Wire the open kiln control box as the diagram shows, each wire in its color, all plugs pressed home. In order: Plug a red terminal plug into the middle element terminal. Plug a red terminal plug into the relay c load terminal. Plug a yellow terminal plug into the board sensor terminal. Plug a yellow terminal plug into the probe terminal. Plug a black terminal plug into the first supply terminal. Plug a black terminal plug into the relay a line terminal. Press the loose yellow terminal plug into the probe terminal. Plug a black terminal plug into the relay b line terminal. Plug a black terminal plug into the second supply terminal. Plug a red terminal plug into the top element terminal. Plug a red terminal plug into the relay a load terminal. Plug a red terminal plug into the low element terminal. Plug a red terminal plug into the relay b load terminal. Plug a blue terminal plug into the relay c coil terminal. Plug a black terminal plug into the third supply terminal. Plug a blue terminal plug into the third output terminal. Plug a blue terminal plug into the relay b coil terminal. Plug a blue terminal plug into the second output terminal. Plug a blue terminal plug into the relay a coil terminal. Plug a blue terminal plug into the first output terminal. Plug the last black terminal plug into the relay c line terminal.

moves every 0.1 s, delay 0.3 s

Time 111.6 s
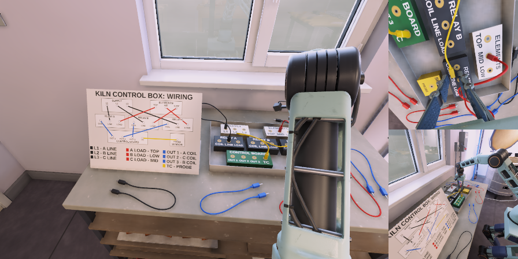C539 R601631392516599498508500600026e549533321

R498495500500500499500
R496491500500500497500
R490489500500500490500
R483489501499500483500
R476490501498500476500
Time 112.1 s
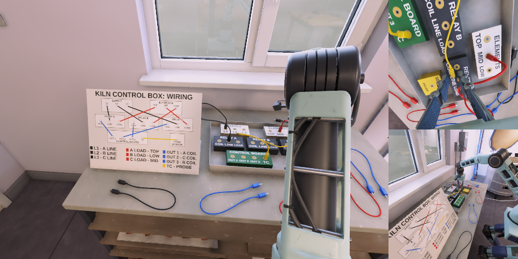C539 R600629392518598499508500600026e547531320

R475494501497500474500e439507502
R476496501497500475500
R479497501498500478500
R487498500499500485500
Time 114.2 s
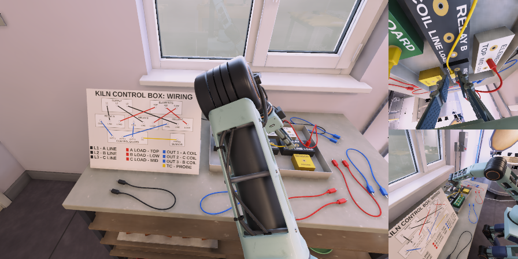C539 R594630392568573496506500600026e514538324

hold
R500502499
hold
R500503499
hold
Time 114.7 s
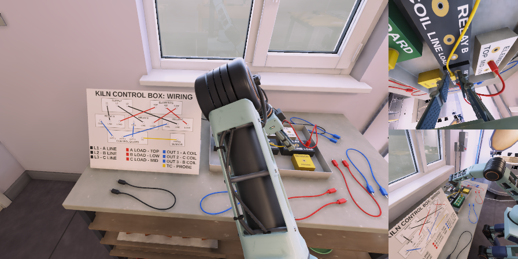C539 R595632392568573496506500600026e515539325

R500504499
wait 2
R500502499499500500490
R500500499499500500490
R500500499500500501490
R500500500500500501484
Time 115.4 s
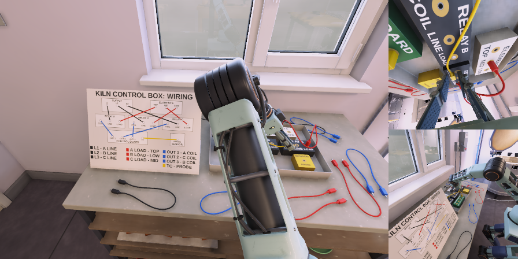C539 R595632393568573497506500600025e514540325

hold
R500500500
hold
hold
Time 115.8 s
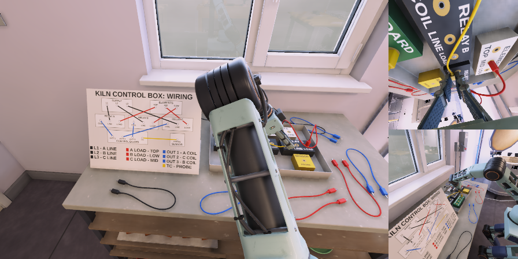C539 R595632392568573496506500600011e515539324

R500491500
R500481500
R500469499
R501460497500501500500
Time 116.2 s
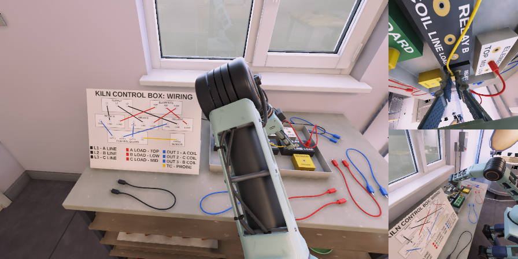C539 R595631392568573496506500600011e515539324

R503447494502504503500e508478482
R505441490504508507500
R508444485507511515500
R510454482510512522500
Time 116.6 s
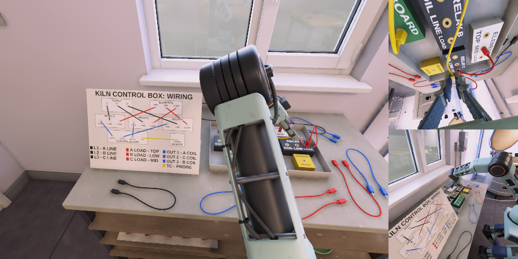C539 R595613391567575496508499600011e517531317

R512469481512512527500
R510485484513510528500
R510496487513509529500
R509503487513508530500
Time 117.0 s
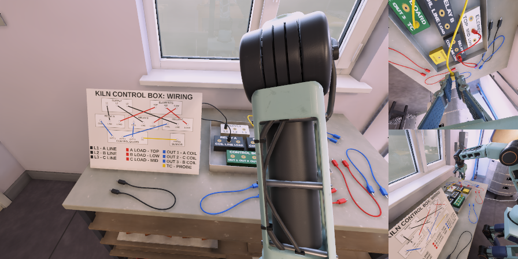C539 R599593384542591498526490596011e531519307

R509509488513507531500
R508514489513506530500
R508520490513506530500e538508501
R508526491512505530500
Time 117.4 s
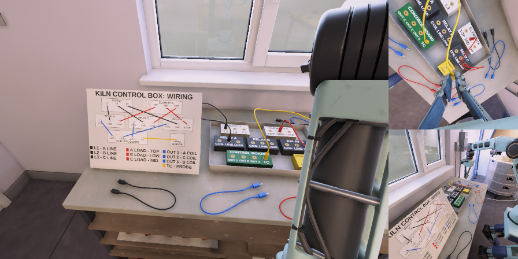C539 R603594378500599513542488590011e548516301

R508534492512505531500
R508541493512504530500
R506543494510503525500
R504542496507503518500
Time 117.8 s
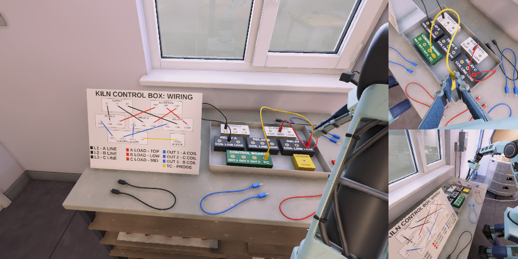C539 R606602374464589530552492585011e560519301

R502534497503502510500
R500524498
R500512500500500500500
hold
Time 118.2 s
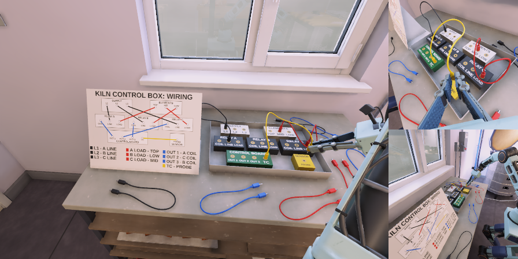C539 R608621372439567542557500582011e582534305

hold
hold
R500501499
R500503498
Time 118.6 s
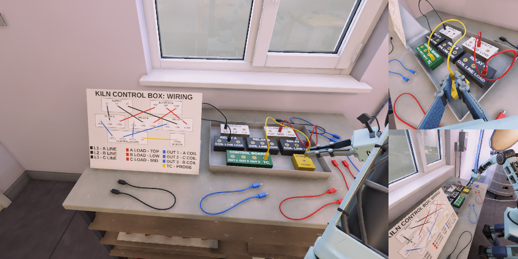C539 R608624372439567542557500582011e583535306

R501505498
R501505498500500499500
R501505499
R500504500
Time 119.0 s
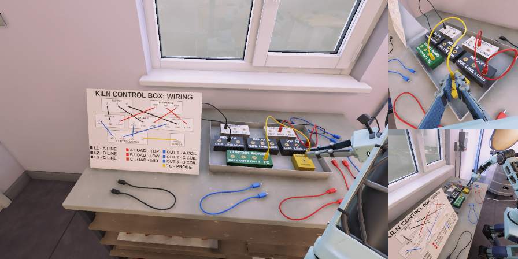C539 R608625372439567542557500582011e584535306

R500505500e500503504
R500505500e500503504
R500504500e501503503
R500503500
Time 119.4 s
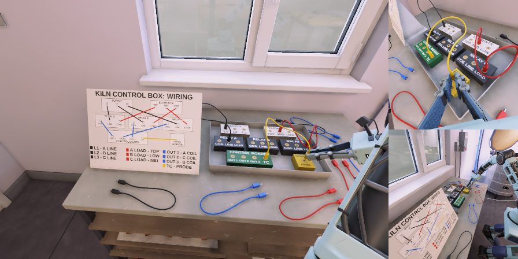C539 R609627371439567542557500582011e584536307

R500502500500500500500
hold
hold
R500505500
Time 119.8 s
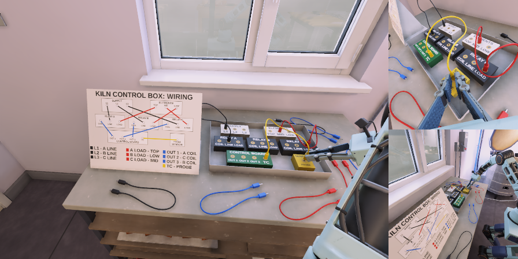C539 R608628372439567542557499582011e584537308

R500508500
R500511500
R500511500
R499513500
R499514500
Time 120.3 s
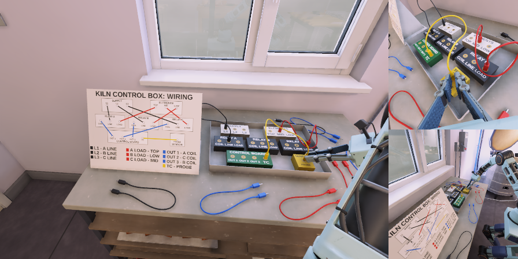C539 R609630372439566543557499582011e585538308

R499511500
R499510500
R499506500
R499502500
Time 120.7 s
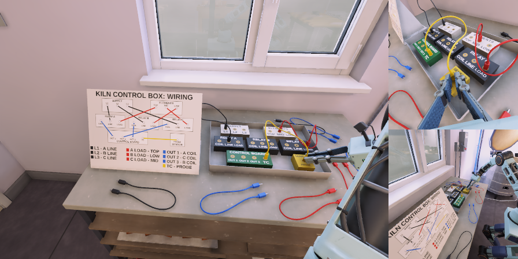C539 R609631372438566544557499582011e586539308

R499500500
R499499500
hold
hold
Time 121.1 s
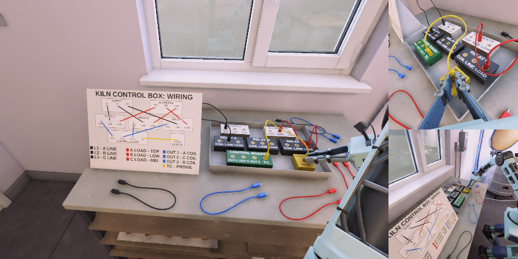C539 R609631371439567543557499582011e585538308

R500499500500500500510
R500500500500500500506
hold
R501500500
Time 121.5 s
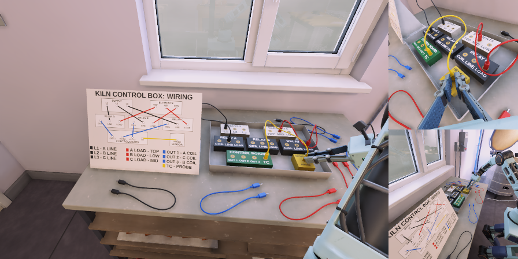C539 R608631371439567543557499582011e584537308

R503497498
R506493495
R511488492
R516483489
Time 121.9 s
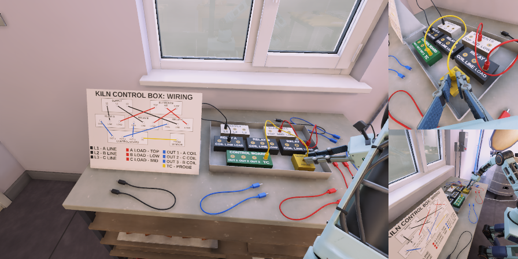C539 R609630371439567542557499582017e585537307

R520479486
R523475484
R526472483
R526469479
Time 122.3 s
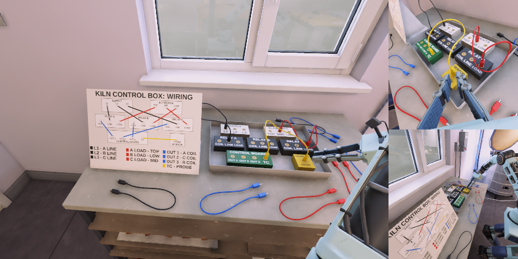C539 R615623366439567543557499582017e587536304

R513469472e500490487
R497469466498501501500
R479468463489504505500
R467467461480508508500
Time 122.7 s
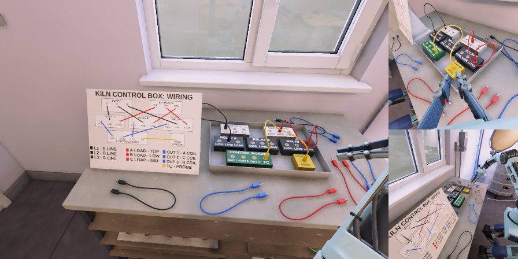C539 R624610357439567542557499582017e589534299

R455471468474511510500
R448478476472513510500
R444486484471513509500
R442490488471514508500
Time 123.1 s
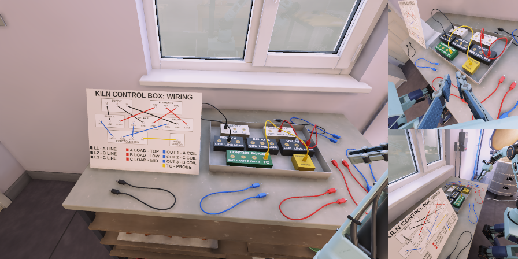C539 R615598343438570535564519575017e581524293

R438493492471515508500
R436496495472516507500
R435499497472516506500
R433501499472517505500
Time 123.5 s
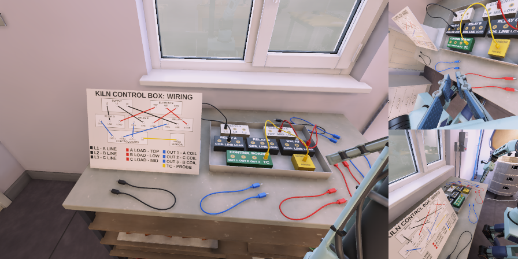C539 R587592336434573517573556539017e559511286

R434503502474517504500
R434505503475518504500
R433507504476518503500
R432509506476519502500
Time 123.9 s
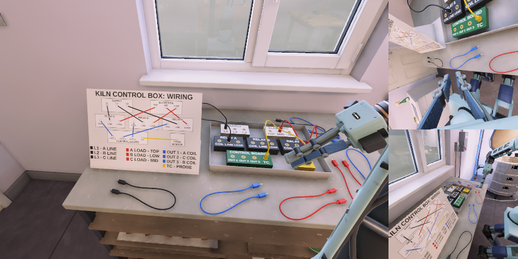C539 R559592335432573505573568495017e547506277

R432511507477519502500
R435512507479519501500
R434513508480520501500
R434514508481521501500
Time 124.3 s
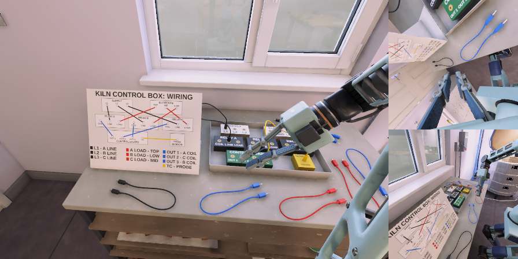C539 R530596338430572499563561452017e541504271

R436516509482521501500
R435518510483521501500
R436521510484521501500
R438522509484522502500
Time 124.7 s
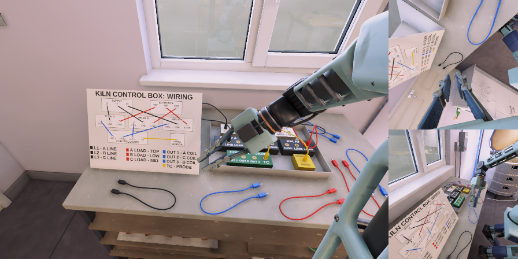C539 R502602341429571499544543421017e537504270

R438525510485523502500
R439528510486523502500e479506519
R443532510487524503500
R448536509489524504500
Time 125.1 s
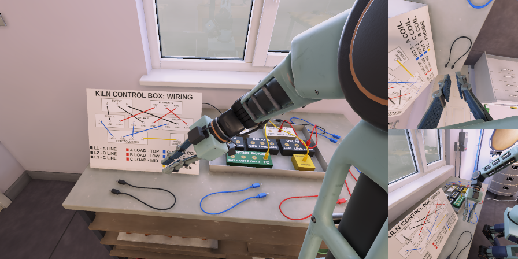C539 R478610345428570503519524405017e534505274

R461535507491520504500
R474532504493515503500
R486527503497509501500
R493522501
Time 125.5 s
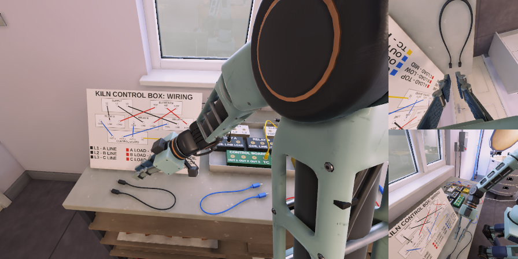C539 R453625349428567515483503402017e522510287

R498512500
R500504501
hold
hold
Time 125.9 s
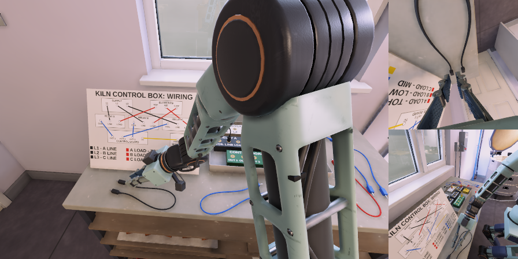C539 R449634349428567518475500403017e518513293

R492501503500501500509
R485502506
R482505507500501500500
R482507507500502501500
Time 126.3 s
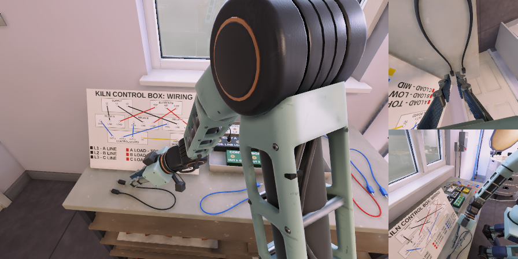C539 R448634350428567519475500403019e517514294

R486510505
R490510505500501500500
R495508503500501500500
R496507501
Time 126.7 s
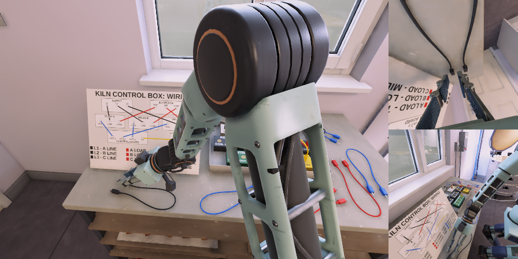C539 R440638353428567520473500404026e513517298

R498506501
R499504500
R500503500
hold
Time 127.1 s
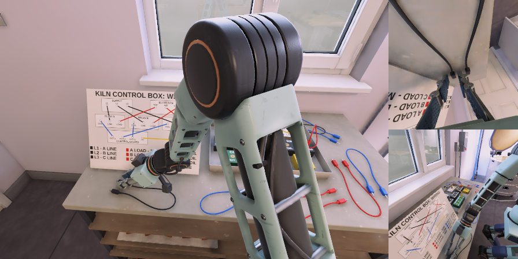C539 R439641354428567521472500404026e511519300

hold
R500502500500500500474
R500501500
hold
hold
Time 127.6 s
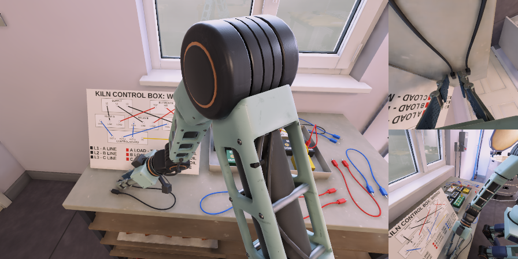C539 R438641354428566521472500404026e511519300

hold
hold
hold
R501492500
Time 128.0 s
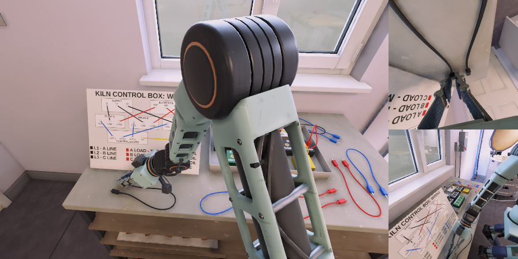C539 R438641354428566521472500404011e511519300

R504483501
R510472502
R516466505500500499500
R526461508502498495500
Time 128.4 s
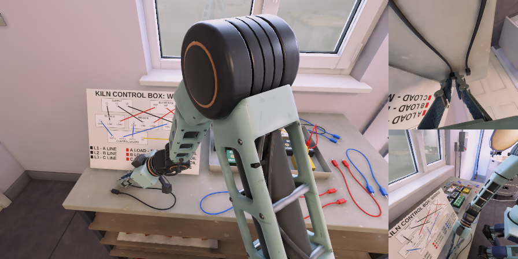C539 R439639354428566521472500404011e513517298

R534459510504497491500
R539461512505497488500
R541464513506496486500
R547466515507495484500
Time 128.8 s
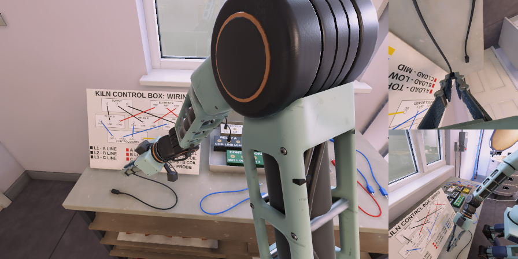C539 R448624357431569522473504404011e522509286

R551468516507494483500
R554470517506494482500
R556473518507494480500
R558475519507493479500
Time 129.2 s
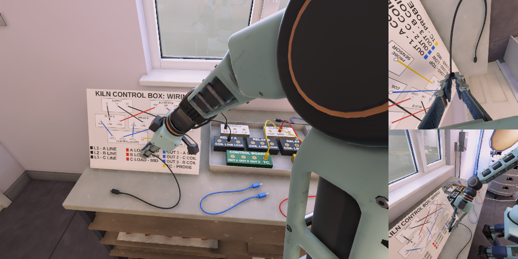C539 R467608362445580525482518403011e529505273

R559477519506492479500
R561481520505492478500
R561484519505491477500
R562488520505491476500
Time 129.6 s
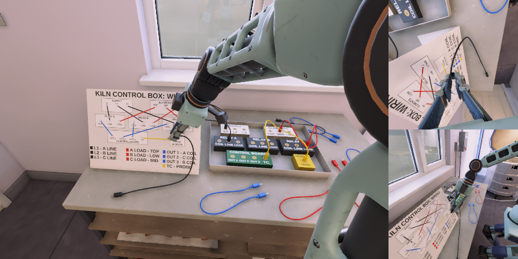C539 R491596370467590530498531405011e532504268

R562492520504491476500
R563497520503491475500
R563502520502491475500
R563509520501491474500
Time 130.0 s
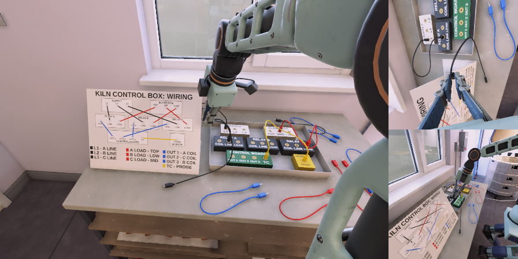C539 R514590377490594534518535408011e533504269

R560517519501491474500
R556527518500491474500e487507523
R550535516499492476500
R542547514498493478500
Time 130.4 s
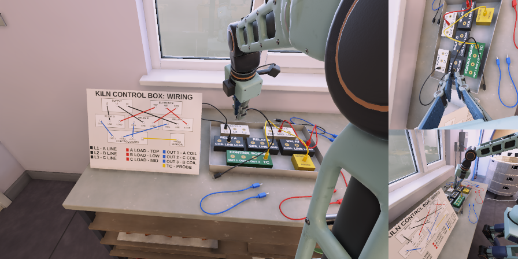C539 R544591387523590537544525414011e531505277

R532553510499494482500
R519550505499496488500
R510543502499497493500
R504533501
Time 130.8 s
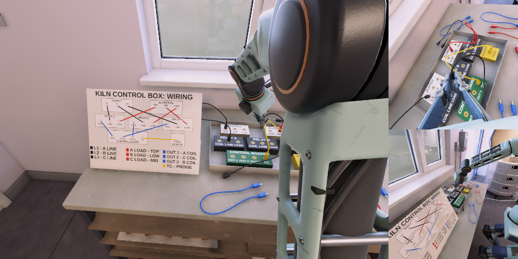C539 R565608393547579540558506419011e523511291

R501524500500500499500
R500512499
hold
hold
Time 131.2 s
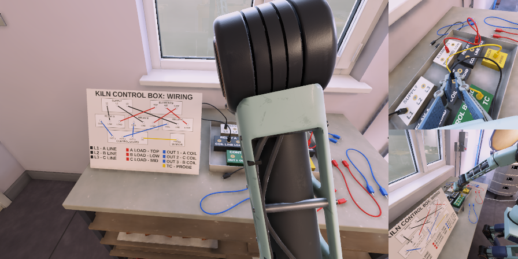C539 R569625395552575541561500421011e515518300

R500501500
hold
hold
hold
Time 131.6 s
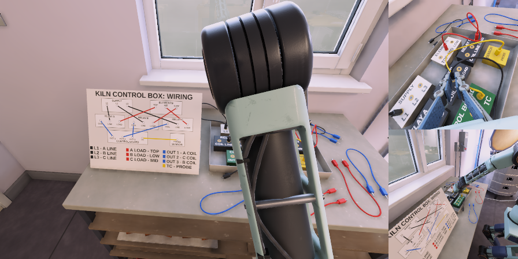C539 R569626395552575541561500421011e515518301

hold
R496500500
R491500500
R486500500
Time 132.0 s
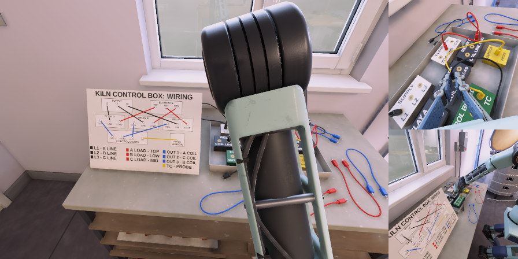C539 R569627395552575541561500421011e515518301

R484500501
R487501501
R490502502
R495502502
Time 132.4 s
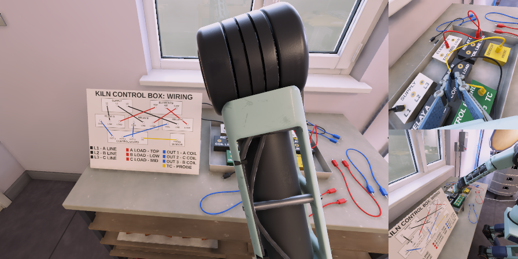C539 R564627395552575541561500421011e513518300

hold
R503501501
R507501500
R511500500
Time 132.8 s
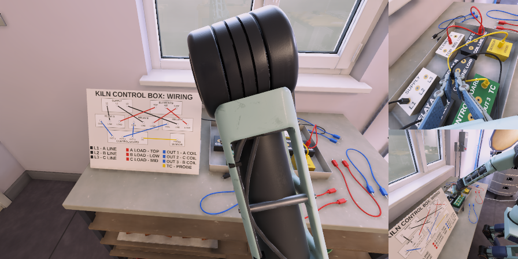C539 R561627395553575540561500421011e512519300

R514499500
R513500500
R510500500
R506500500
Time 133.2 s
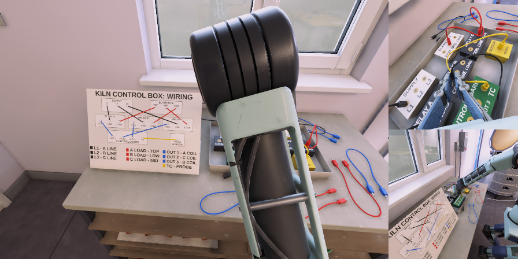C539 R564627396552575540561500421011e513519301

hold
hold
hold
R498495500
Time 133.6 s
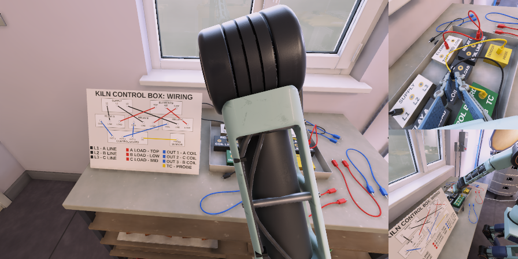C539 R568627396552575541561500421011e514519302

R496489500
R492481500
R489475500
R482476501
R477483501
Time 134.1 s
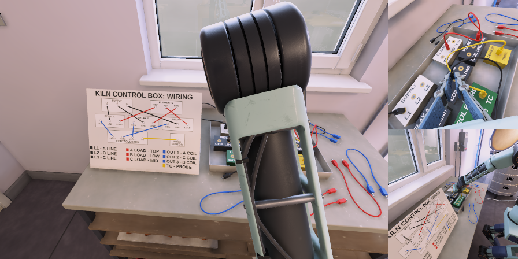C539 R567624395552575541561500421011e515517299

R476496501
R478509501
R486519501
R495523500
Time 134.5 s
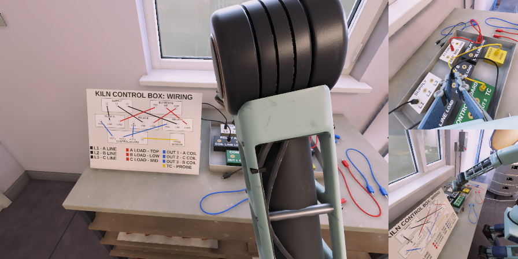C539 R559615396552575541561500421011e515514295

R507521500
R515515500
R521508499
R524504499
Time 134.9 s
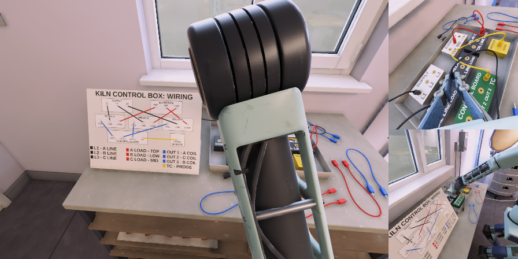C539 R554624396553575540561500421011e510518299

R522502499
R518501499
R512500500
R508500500
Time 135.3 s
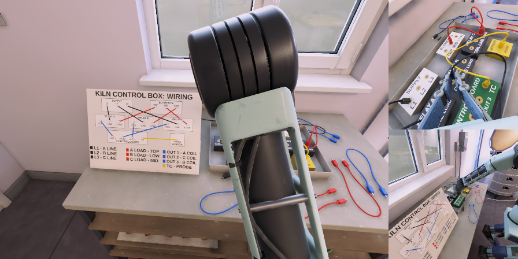C539 R563627396552575540561500421011e513519301

R503501500
hold
R500500500
hold
